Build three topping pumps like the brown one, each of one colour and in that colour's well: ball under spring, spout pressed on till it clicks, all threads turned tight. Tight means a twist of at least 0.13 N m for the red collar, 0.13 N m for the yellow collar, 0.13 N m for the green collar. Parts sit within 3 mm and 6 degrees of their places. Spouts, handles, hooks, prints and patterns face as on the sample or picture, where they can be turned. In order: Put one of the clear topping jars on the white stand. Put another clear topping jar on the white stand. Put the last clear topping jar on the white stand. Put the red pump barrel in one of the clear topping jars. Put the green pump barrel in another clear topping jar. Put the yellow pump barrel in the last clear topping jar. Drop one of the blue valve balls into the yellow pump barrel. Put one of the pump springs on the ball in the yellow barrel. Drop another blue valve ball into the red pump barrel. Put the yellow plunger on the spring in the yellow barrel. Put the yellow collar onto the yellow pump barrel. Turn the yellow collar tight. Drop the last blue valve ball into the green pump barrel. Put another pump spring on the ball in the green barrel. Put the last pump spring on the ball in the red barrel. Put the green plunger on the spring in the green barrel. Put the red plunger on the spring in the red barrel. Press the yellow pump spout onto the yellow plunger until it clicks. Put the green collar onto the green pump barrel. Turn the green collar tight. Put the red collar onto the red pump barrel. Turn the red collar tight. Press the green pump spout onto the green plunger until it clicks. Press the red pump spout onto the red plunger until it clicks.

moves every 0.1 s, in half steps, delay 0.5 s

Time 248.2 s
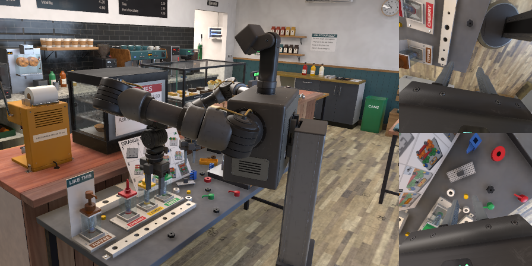C517 R494677681500600499598501520032e543571680 L462649538500600500582500443053e439549490

R560560555500534500500
R547552544500526500525
R530540529500518500500
R517530515502510501500
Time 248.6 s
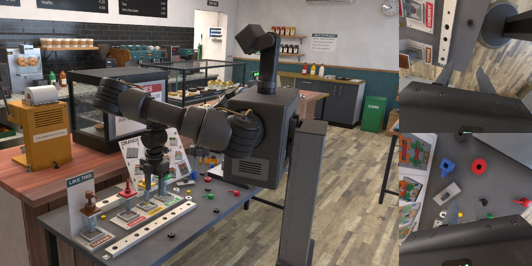C517 R509692695500600500600500491032e554581683 L462649537500600500582500443053e439549490

R507520508
R503512504500502500500
R502508501
hold
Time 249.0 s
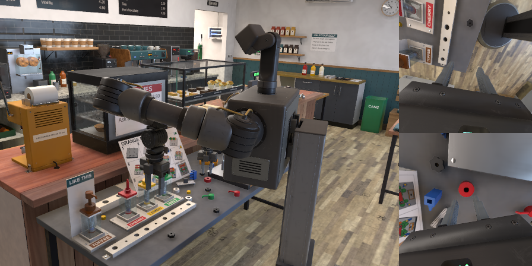C517 R518701704500600500596500473042e558587683 L462649537500600500582500443053e439549490

R500502500
hold
hold
hold
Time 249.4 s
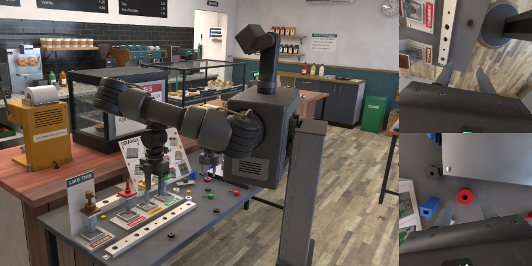C517 R520705705500600500595500470057e558591683 L462649537500600500582500443053e439549490

R500508500
R497516501
R497526501
R497532501
R500530500
R500524500502500501480
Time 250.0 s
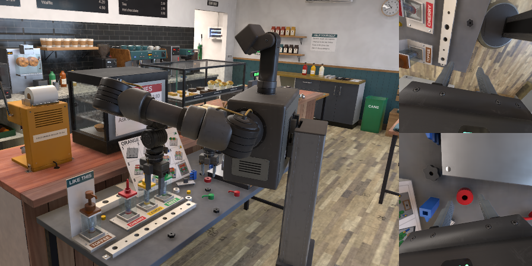C517 R520706705500600500595500470057e557591682 L462649537500600500582500443053e439549490

R500512500
hold
R500500500
R500498500
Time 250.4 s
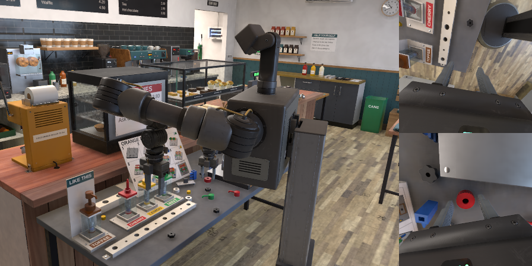C517 R520712706500600500595500470057e554596680 L462649537500600500582500443053e439549490

R500488500
R498472499500498500500e506474510
R490450488500488500500e508456515
R478436473500474500500e508448515
R457430451500450500500e501452512
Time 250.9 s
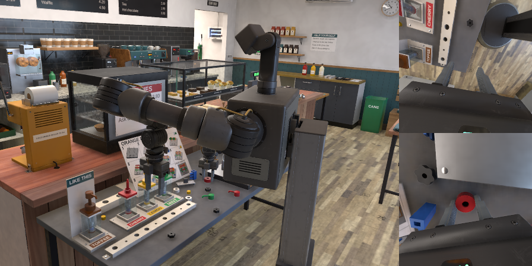C517 R520713706500600500595500470041e554597680 L462649537500600500582500443053e439549490

R444432433498430499500
R432434423499418497500
R430436422501416498500
R430438422500418500500e462468492
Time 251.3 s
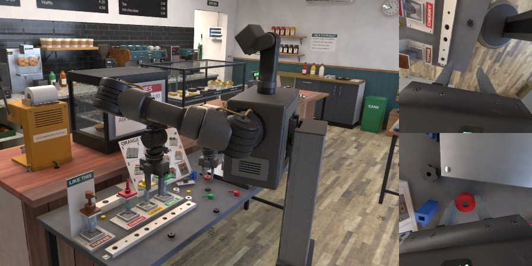C517 R518707704499600501597501475041e556590682 L462649538500600500582500443053e439549490

R433436421500418500500e461466489
R433436421500418500500e450460484
R433434421500416500500
R430436422498416499500
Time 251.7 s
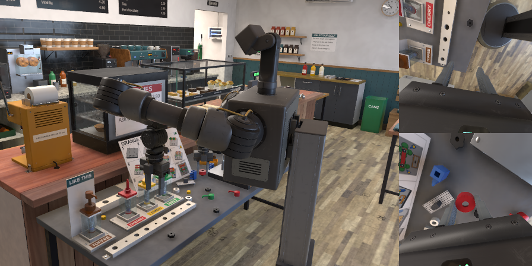C517 R509695694499600500599501513041e553583683 L462649537500600500582500443053e439549490

R430436422498416499500
R431436420500416500500
R433436421500418500500
R433436421500418500500
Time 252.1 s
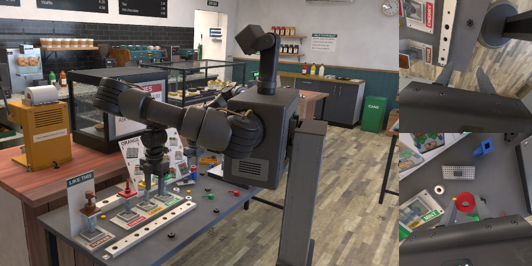C517 R496683679499600501577500564041e545576681 L462649537500600500582500443053e439549490

R430440422500418500500e428446443
R427448418500416500500e423452434
R425458415500414500500
R420470410500416500500
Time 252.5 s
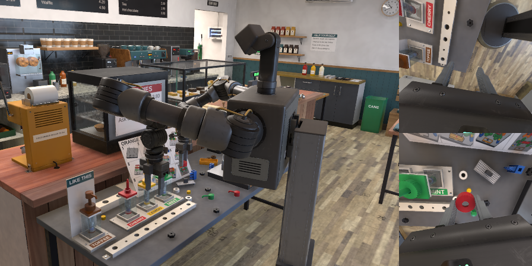C517 R481669662499600500524500597041e530565673 L462649537500600500582500443053e439549490

R420480410500418500500e426494420
R419488407500416500500e427504414
R421492408500416500500
R419494407499416502500
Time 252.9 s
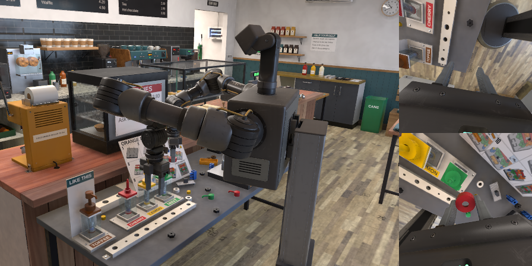C517 R469659649500600500476500597041e519558665 L462649537500600500582500443053e439549490

R418496409499418502500e438508392
R419500407499418502500e442520385
R423504409502418501500e447524374
R432510423502428501500e459526383
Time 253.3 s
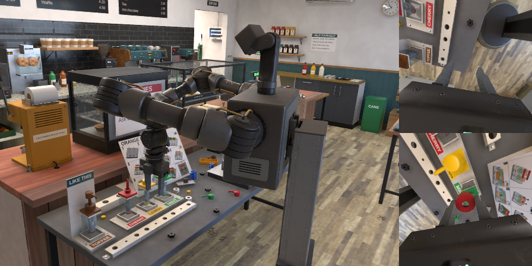C517 R454655632500600500428500569041e505555650 L462649537500600500582500443053e439549490

R443514435500438500500e468532394
R463516459499458502500
R479518476499474502500
R490516493
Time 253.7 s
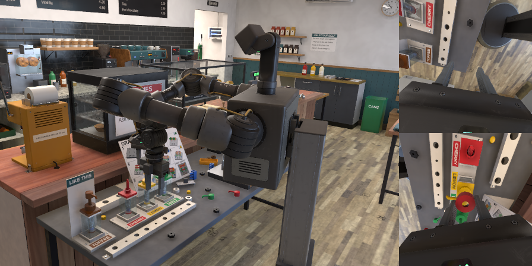C517 R436654612500600499401501515041e490558623 L462649537500600500582500443053e439549490

R496512498500496500500
R498508499
R501504498
R501502498
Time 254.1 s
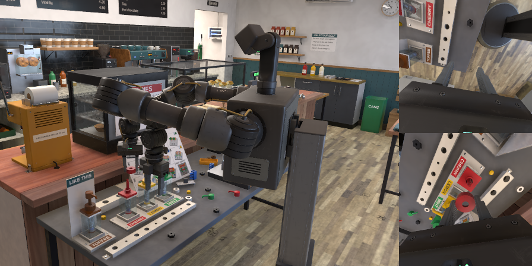C517 R426656600501600500402501479041e486563609 L462649537500600500582500443053e439549490

hold
hold
hold
hold
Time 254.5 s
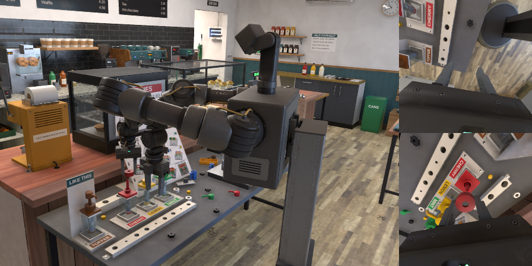C517 R425659599500600499403500474041e485566605 L462649537500600500582500443053e439549490

hold
R498502490
R498508481502500501500
R497514476
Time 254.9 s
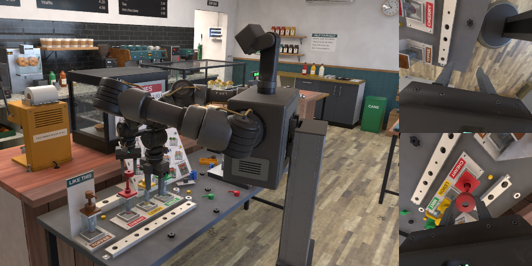C517 R425659599500600500403500474041e485566606 L462649537500600500582500443053e439549490

R496518478
R497522485
R499526493
R500526500
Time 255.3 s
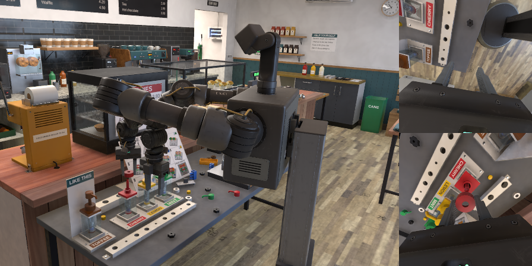C517 R425660598500600500403500474041e485566605 L462649537500600500582500443053e439549490

R502528501
R499526502
R500526500
R500528500
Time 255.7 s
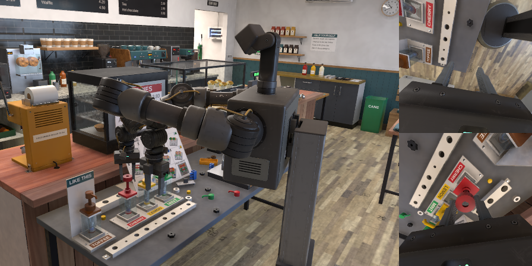C517 R424663595500600500403500474041e484569601 L462649537500600500582500443053e439549490

R499528502
R498528504
R497524501
R500520500
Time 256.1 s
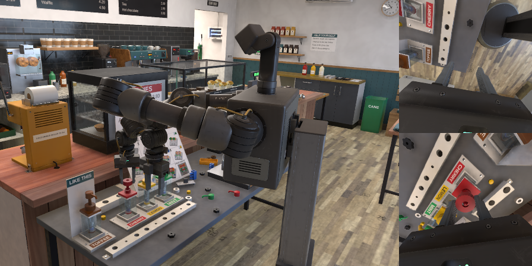C517 R424669595500600500403500474041e484573600 L462649537500600500582500443053e439549490

R501518498500508500500
R501520498500544500500
R501520498500586500500
R502518501501614498500
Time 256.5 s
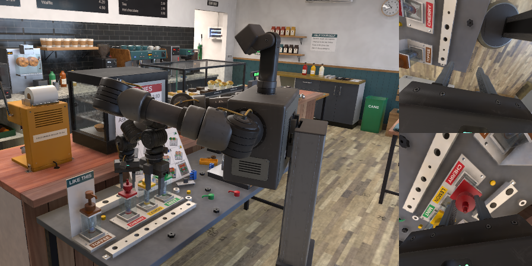C517 R424674595500600500403500474041e485580598 L462649537500600500582500443053e439549490

R499504502500622500500e505534473
R504504502500622500500e503520486
R504504502500622500500e502508496
R502504501500622500500e499498502
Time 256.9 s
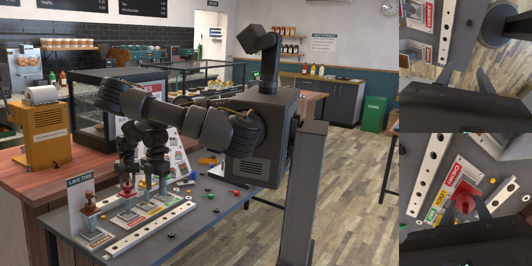C517 R424675595499600500400499491041e485581597 L463649537499600500582500443053e439549490

R501504503500624500500e500502500
R502504501500624500500e500502500
R502504501500622500500e500504500 L500500500
R502504501500622500500e498500504
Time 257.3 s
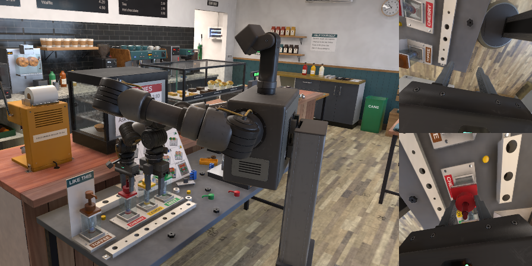C517 R424676595500600500424500565041e486587593 L462649537500600500582500443053e439549490

R501504503500622500500e501502503
R501504503500624500500e500502500
R499504502500622500500e498500499
R500504500501622498500e501500498
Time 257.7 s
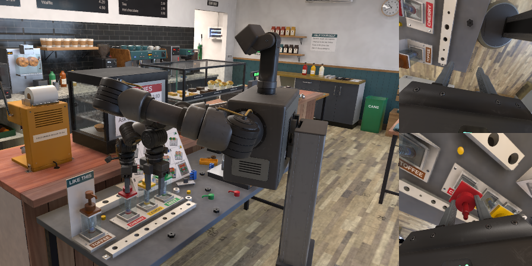C517 R424676595500600500495500600041e486587593 L462649537500600500582500443053e439549490

R500504500500624500500e497500501
R501502503500624500500e500504500
R501502503500622500500e500504500
R501502503500620500500e501500503
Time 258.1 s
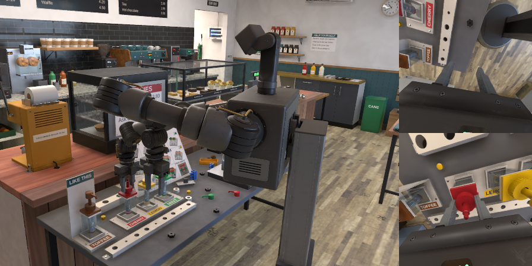C517 R424676595500600500569500572041e486587593 L462649537500600500582500443053e439549490

R499502502500622500500e503500504
R499502502500622500500e500500500
R499502502500624500500e501504498
R499502502500622500500e500500500
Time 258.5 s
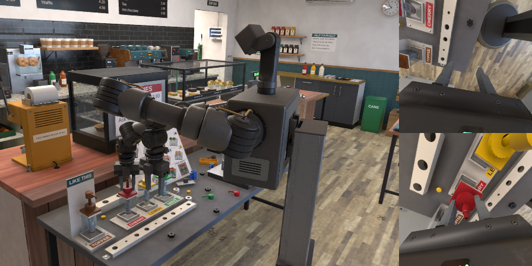C517 R424676595500600499600500500041e486587593 L462649537500600500582500443053e439549490

R501502503500622500500e500502500
R501502503500622500500e499500502
R501502503500622500500e501504498
R501502503500622500500e503508495
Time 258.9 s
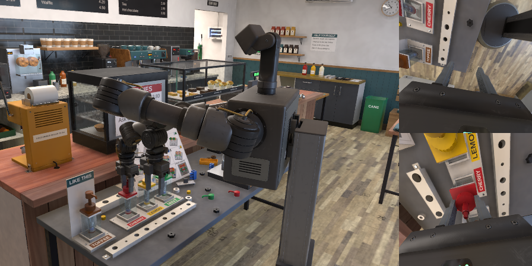C517 R424677595500600499569500427041e486588593 L462649537500600500582500443053e439549490

R501502503501614498510e504514484
R501502503501578498508
R499502502500536500500
hold
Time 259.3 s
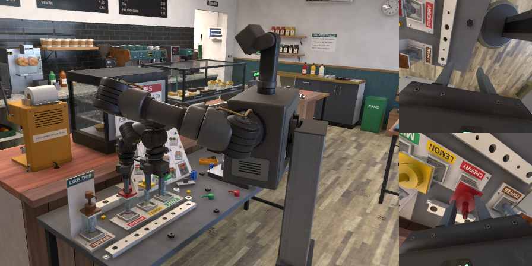C517 R424677595499600500495500400041e486588593 L462649537500600500582500443053e439549490

hold
R500500500502500501500
hold
hold
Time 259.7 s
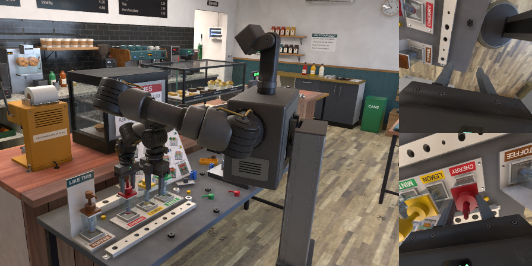C517 R424677595500600500436500423049e486590591 L462649537500600500582500443053e439549490

R500498500
hold
hold
R502500501
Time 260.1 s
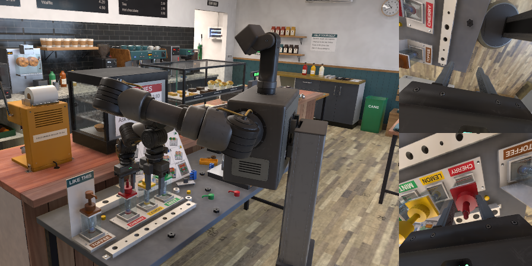C517 R424677595499600500435500424049e486590591 L462649537500600500582500443053e439549490

hold
hold
R500500500500454500500
R500500500500408500500
R500498500500380500500
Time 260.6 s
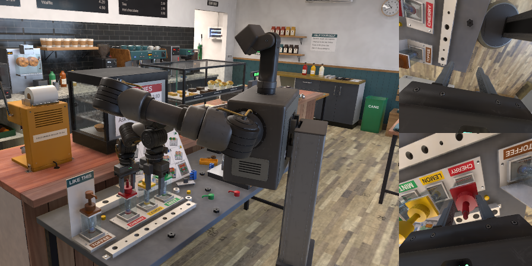C517 R424677595499600500435500424049e486590590 L462649537500600500582500443053e439549490

R500500500500376500500
R501500498500376500500
R500500500500378500500e499490506
R503498499500378500500e499500502
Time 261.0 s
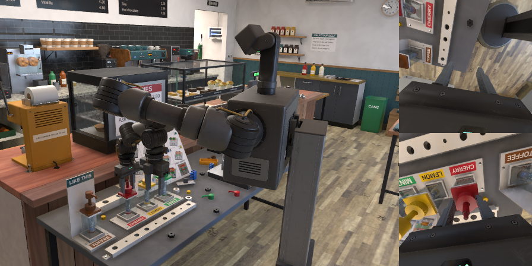C517 R424677595499600500458500409049e486588593 L462649537500600500582500443053e439549490

R501500498500378500500
R500500500500376500500e498498499
R500500500500376500500e500502496
R503500499500376500500e499504497
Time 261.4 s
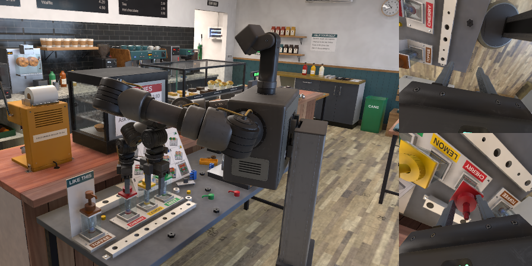C517 R424677595499600500528500404049e485583597 L462649537500600500582500443053e439549490

R500498500500378500500e499498497
R502500501500376500500e501502498
R500500500500378500500e501498498
R502500501500378500500e501502498
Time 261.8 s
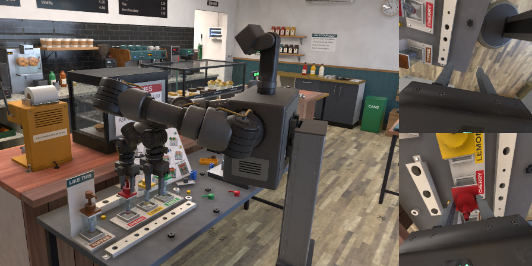C517 R424677595500600499589500455049e485582597 L462649537500600500582500443053e439549490

R500498500502376501500e501498498
R502500501500376500500e501502498
R500500500500376500500e500498500
R500500500500376500500e502498501
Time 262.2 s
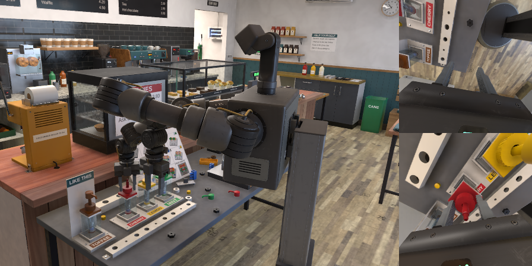C517 R424677595501600499594500535049e485583597 L462649537500600500582500443053e439549490

R500500500499376502500e500500504
R502500501500376500500e501498503
R501500503500378500500e500504500
R500500500500378500500e501504498
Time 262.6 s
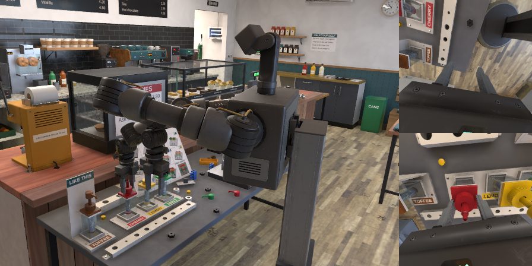C517 R424677595501600500539500592049e485583596 L462649537500600500582500443053e439549490

R500500500500376500500e500502500
R500500500500376500500e499498502
R499498502500376500500e499498502
R499498502500376500500e498494504
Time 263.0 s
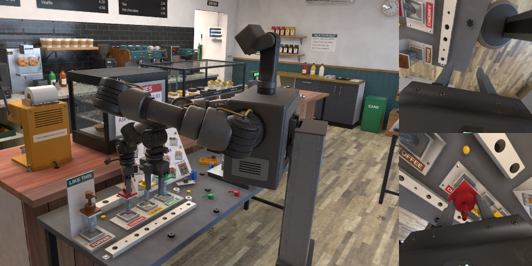C517 R424677595500600501459500591049e485583597 L462649537500600500582500443053e439549490

R500500500500384500500
R500500500500422500500
hold
hold
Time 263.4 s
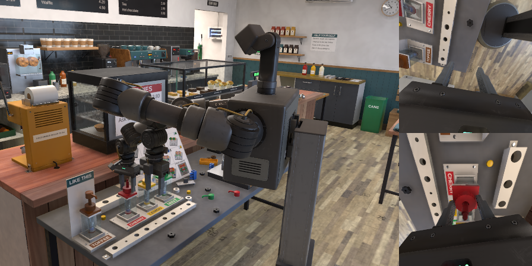C517 R424677595500600501405500532049e485583597 L462649537500600500582500443053e439549490

R500500500500500500489
hold
hold
hold
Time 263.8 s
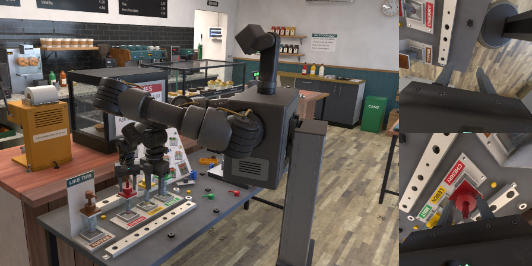C517 R424677595500600500405500468049e485581598 L462649537500600500582500443053e439549490

R500500500500508500500
R500500500500546500500
R500500500500590500500e505532482
R503500499500618500500
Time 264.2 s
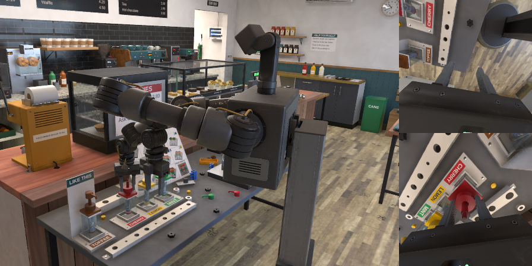C517 R424677595500600500406500467042e485581597 L462649537500600500582500443053e439549490

R503500499500624500500e506532476
R502500501500626500500e503516486
R502500501500624500500e498504495
R500500500500626500500e500500500
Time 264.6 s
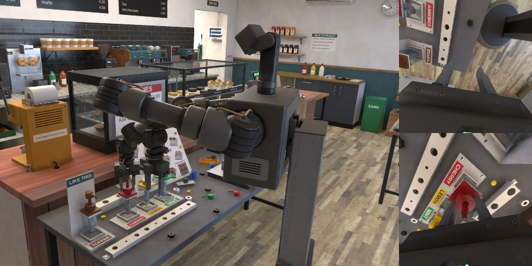C517 R424677595500600500401500485041e485582597 L462649537500600500582500443053e439549490

R500500500500626500500e500500500
R499500502500624500500e497502496
R499500502502624501500e501502498
R500500500503624499500e504502497
